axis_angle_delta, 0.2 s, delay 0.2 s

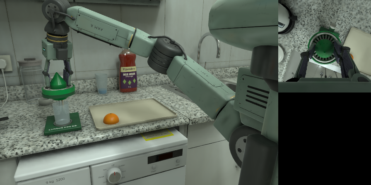R 695 463 1089, 28 14 -95, 45 -89 0, 56. Base. Camera -61 359 1241, 93 -25 -28, -27 -96 -1

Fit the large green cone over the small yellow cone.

position: 0.3 0.2 -2.1; rotation: -0.60 0.80 0.06 0.3; gripper: 4.8
base: 0.0 0.0 0.0
